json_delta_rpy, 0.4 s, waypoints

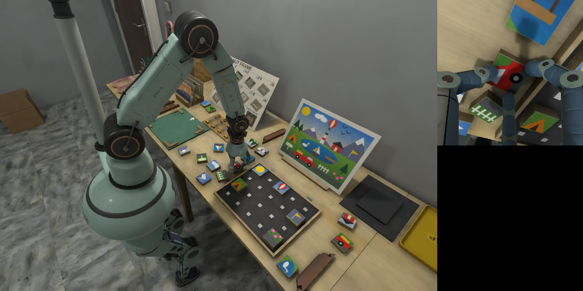R 372 -76 31, 1 0 -100, 4 -100 0, 43, tips 0 -26 145, 28 14 146, -28 14 146. Base. Camera -41 -633 805, 37 63 -69, 85 -53 -4

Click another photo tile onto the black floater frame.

{"arm": {"position": {"x": -0.2, "y": 0.0, "z": 35.1}, "grip": 0.20, "thumb": {"thumb_x": 0.0, "thumb_y": 3.1, "thumb_z": -0.9}, "index": {"index_x": -10.8, "index_y": -4.0, "index_z": -3.7}, "middle": {"middle_x": 11.0, "middle_y": -4.2, "middle_z": -3.7}}, "base": {"forward": 0.0, "left": 0.1, "turn_left": 0.0}}
